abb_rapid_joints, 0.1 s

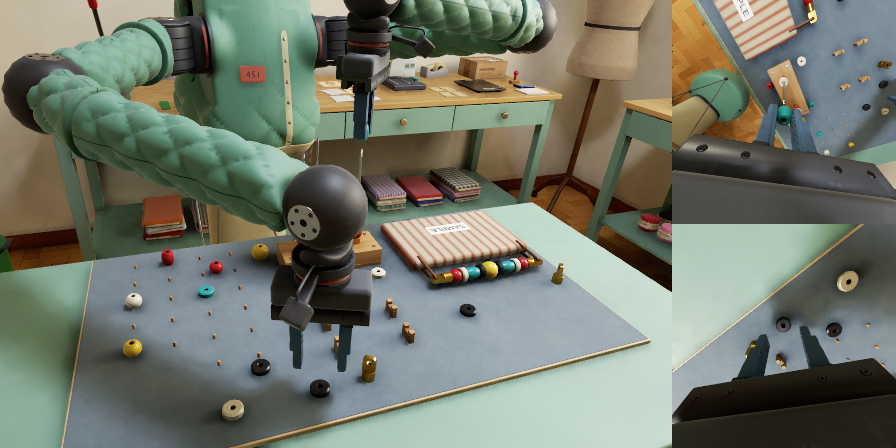R joints 93 29 -96 65 -86 86 -116, 1001 -220 67, 0 0 -100, -48 -88 0, 44. L joints 101 25 -85 101 -79 98 -58, 731 -30 259, 0 0 -100, 72 -69 0, 19. Torso joints 567. Camera 1409 -410 500, -79 39 -48, 43 90 4
T_ROB_R: MoveAbsJ [92.7,29.4,-96.3,64.8,-86.2,85.9,-116.2], vmax, fine, tool0;
T_ROB_R: g_MoveTo 43.6;
T_ROB_L: MoveAbsJ [101.4,25.5,-84.8,100.5,-78.8,97.7,-57.6], vmax, fine, tool0;
T_ROB_L: g_MoveTo 19.5;
Set_torso [566.8];

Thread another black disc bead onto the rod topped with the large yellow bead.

T_ROB_R: MoveAbsJ [91.8,29.2,-96.4,64.6,-86.6,85.1,-116.3], vmax, fine, tool0;
T_ROB_L: MoveAbsJ [100.9,25.5,-85.1,100.7,-79.3,97.4,-58.2], vmax, fine, tool0;
T_ROB_L: g_MoveTo 17.1;
